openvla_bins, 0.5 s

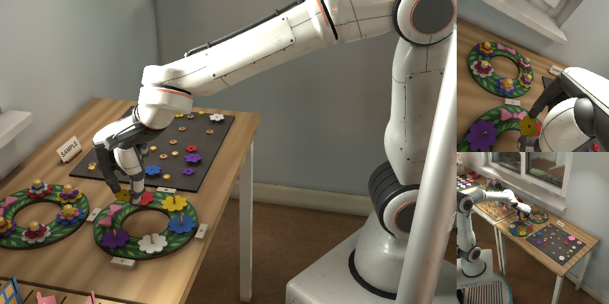R -210 79 1045, 1 85 53, -75 -35 57, 21, tips 21 36 177, 22 94 178, 9 62 99, -14 58 88, -30 56 80. Base. Camera 683, -2 -86 -52

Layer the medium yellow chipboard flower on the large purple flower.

120 155 103 127 114 119 12 128 128 128 128 128 128 128 128 128 128 128 128 128 128 128 128 128 128
